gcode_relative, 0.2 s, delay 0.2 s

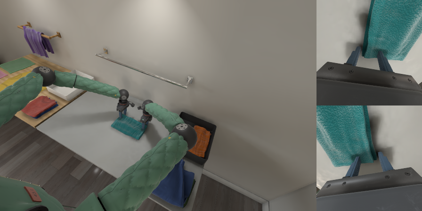R 862 -64 28, -16 0 -99, 99 0 -16, 52. L 863 160 28, -15 0 -99, -99 0 15, 50. Base. Camera 202 -422 1011, 66 26 -70, 45 -89 9

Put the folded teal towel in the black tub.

T1 G91 G1 X-0.4 Y-0.1 Z-3.1
T2 G91 G1 X-1.1 Y0.1 Z-3.4
